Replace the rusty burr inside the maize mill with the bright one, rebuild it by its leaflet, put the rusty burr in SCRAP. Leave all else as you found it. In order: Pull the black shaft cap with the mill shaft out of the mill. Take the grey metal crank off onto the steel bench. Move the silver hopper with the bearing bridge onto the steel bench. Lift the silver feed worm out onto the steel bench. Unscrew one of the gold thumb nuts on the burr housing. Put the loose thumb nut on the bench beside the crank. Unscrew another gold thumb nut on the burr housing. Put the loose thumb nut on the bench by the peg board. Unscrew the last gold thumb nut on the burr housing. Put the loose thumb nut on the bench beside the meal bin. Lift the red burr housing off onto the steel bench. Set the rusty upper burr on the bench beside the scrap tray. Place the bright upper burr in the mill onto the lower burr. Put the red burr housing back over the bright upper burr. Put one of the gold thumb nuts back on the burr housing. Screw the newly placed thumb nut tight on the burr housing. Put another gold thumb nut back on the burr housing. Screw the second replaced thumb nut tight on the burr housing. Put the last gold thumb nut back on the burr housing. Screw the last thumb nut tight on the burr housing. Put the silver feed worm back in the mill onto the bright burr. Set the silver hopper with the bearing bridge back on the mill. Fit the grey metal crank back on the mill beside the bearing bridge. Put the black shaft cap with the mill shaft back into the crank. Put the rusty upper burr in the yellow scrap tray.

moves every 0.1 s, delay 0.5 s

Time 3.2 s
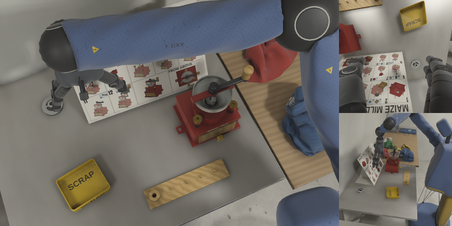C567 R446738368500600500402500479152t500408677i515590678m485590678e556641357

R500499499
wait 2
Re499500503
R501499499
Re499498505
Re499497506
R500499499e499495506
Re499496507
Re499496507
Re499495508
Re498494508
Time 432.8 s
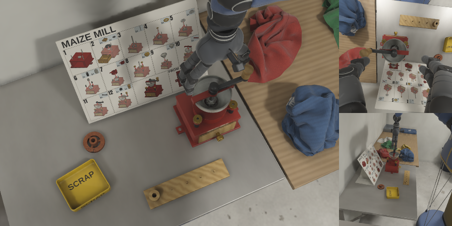C567 R525724376500600500410500457132t500422677i515576678m485576678e630607375

R457511489499500502500t500509500i500488500m500488500e461505507
R457513488499500502500t500509500i500488497m500488496e461508507
R457514488500500502500t500509500i500488492m500488491e462512507
R457515489500500502500t500510500i500488486m500487484e461513506
R457515489500500502500t500510500i500488485m500488486e462512504
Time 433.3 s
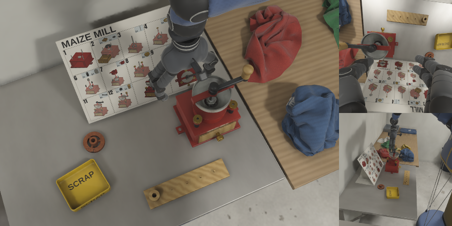C567 R505728372499600499410499457104t500432677i515558678m485558678e610607380

R457515489500500502500t500510497i500489490m500489491e462514503
R458515489500500502500t500512490i500489495m500490497e462515502
R459515489t500512485m500497499e463515501
R458515489500500502500t500512485m500496499e463516500
R457516488500500502500t500510491e461516498
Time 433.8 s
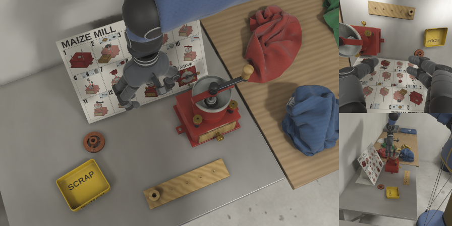C567 R482736367497600498410496457070t500446677i515539668m485537666e587610383

R458516489500500502500t500508496e462516497
R459517489500500502500t500506499e463518496
R462518490500500502500t500495504i500499500e467519496
R471522492t500501500i500496499m500495499e472521497
R481526495t500503499i500499500m500499500e482522500
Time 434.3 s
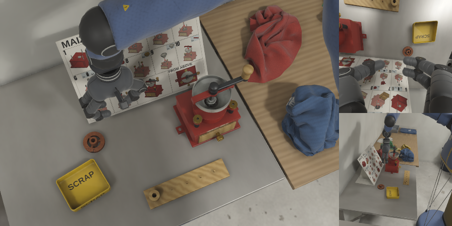C567 R459745362495600497410494457040t500464661i515526660m485528660e564617383

R490530497e489523502
R495531497i500502500e491524502
R498532497500500501500e493523502
R499533498
R500532499
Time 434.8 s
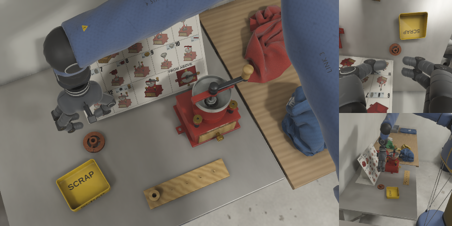C567 R441755358493600496410492457034t500468660i515524660m485524659e545625381

R500531499
R500528499
R500523499e495517500
R500512498
R500504498
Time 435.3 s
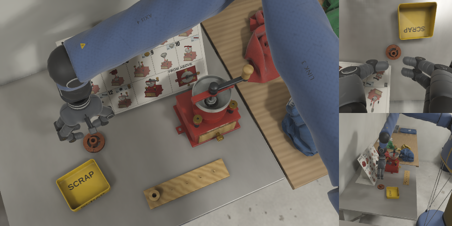C567 R438775357493600496410492457030t500473658i515526660m485525660e539639381

hold
hold
hold
hold
hold
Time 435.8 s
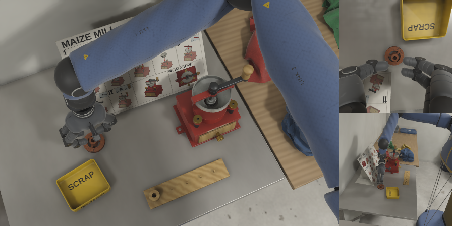C567 R439785357492600496410491457030t500473658i515526660m485525660e537645381

hold
R500508498
R501518498
R501523498
R500521499
R500519499e497514500
R500517499e497511500
R500510499
hold
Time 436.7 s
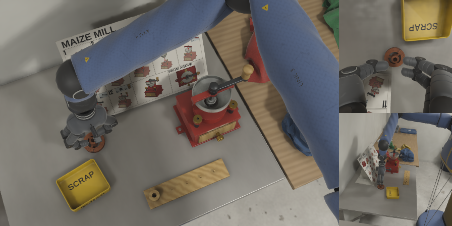C567 R439789357492600496410492457030t500473658i515526660m485525660e536648382

hold
Rt500503501i500496500m500496500
Ri500495500
Rt500503501m500495500
Rt500503501i500495500m500495500
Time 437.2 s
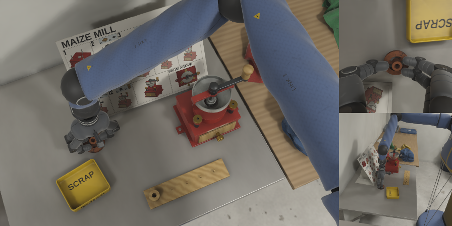C567 R439798357493600496410492457029t500474657i515526660m485525660e535654381

Ri500495500m500499500
Ri500495500m500501500
Rt500502501i500499500
Rt500503501i500501500
hold
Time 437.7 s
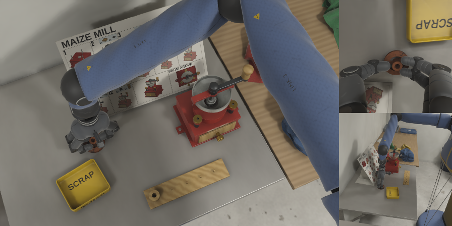C567 R439798357493600496410492457022t500477657i515521660m485521660e534654381

Rt500503501
Rt500499501i500497499m500498500
Rt500501500i500495498m500496499
Rt500503498i500493497m500494498
hold
Rt500505498m500495498
Ri500495498
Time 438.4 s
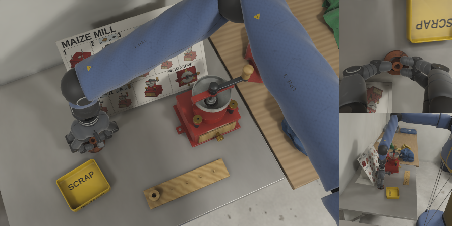C567 R439798357493600496410492457016t500481657i515519660m485521660e534654381

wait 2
R500489499
R500477499
R499468499
R500465498e504479500
R499464497e503477499
R498465493e501478498
R497471484501498499500
